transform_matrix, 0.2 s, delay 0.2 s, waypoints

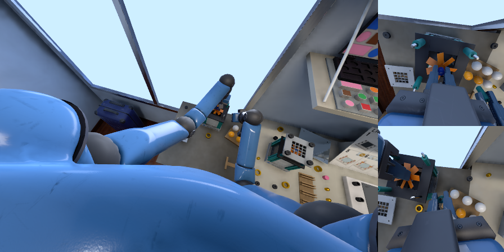R 549 -149 197, 49 13 -86, 25 -97 0, 15. L 605 -33 183, 1 0 -100, -13 -99 0, 17. Base. Camera 91 18 871, 43 12 -89, 28 -96 0
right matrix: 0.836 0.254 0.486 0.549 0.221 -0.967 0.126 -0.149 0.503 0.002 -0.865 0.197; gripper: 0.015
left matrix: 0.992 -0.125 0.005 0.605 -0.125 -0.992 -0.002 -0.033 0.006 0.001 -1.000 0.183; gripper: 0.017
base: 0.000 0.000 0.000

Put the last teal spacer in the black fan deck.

right matrix: 0.835 0.265 0.483 0.549 0.228 -0.964 0.136 -0.149 0.501 -0.004 -0.865 0.197; gripper: 0.000
left matrix: 0.992 -0.125 0.003 0.604 -0.125 -0.992 -0.002 -0.032 0.003 0.001 -1.000 0.182; gripper: 0.031
